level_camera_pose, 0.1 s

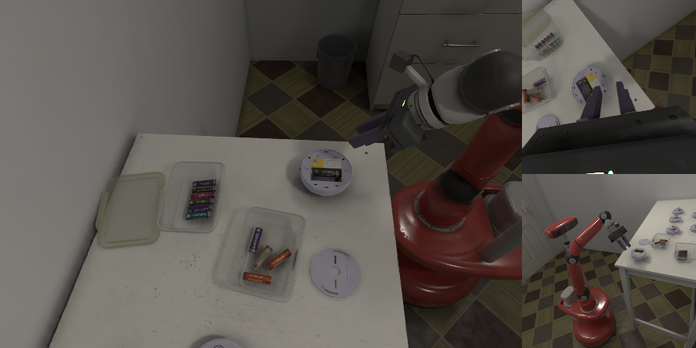R 151 475 391, -59 76 27, 48 6 87, 27. Camera 1519, -6 83 55, 100 7 0
R538619348441576527548506587027

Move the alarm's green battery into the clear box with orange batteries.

R533619338442576529525482595027
